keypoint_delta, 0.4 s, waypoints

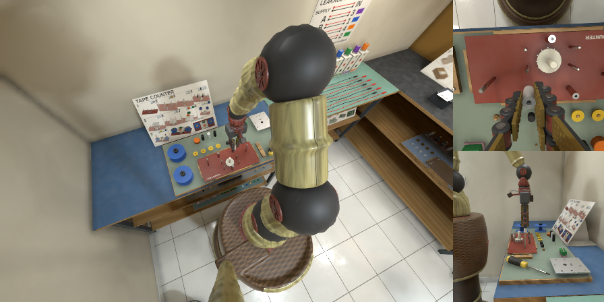R 45 779 473, 0 100 1, -93 1 -38, 16. Camera 1725, 0 87 49, 100 0 0

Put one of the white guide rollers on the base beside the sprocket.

R510513479498499494509499498
